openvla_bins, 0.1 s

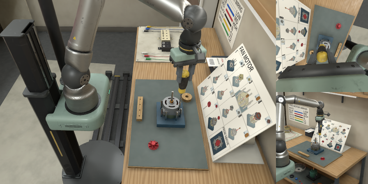R 167 -50 823, 1 74 67, -96 19 -19, 31. Base. Camera 802, -2 -72 -69

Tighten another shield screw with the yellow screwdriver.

128 128 128 128 97 98 50 128 128 128
